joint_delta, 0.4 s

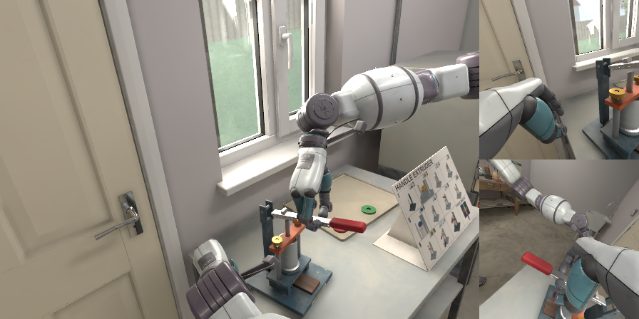R joints 80 62 -68 99 109 -63 -41, 638 -257 222, -19 10 -98, 34 94 3, 4, tips 24 41 133, 27 75 135, 9 56 78. L joints 67 13 -53 70 63 -37 1, 834 -164 116, 0 -48 -88, -79 54 -30, 20, tips 22 -38 153, 30 -78 154, 6 -78 155. Torso joints 490. Base. Camera 575 328 663, 34 -84 -42, -94 -33 -9

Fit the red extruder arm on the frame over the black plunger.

R500497501492502497496496t504521489i504480488m500500500 Lt500500499i500499500m499500500 B500500500
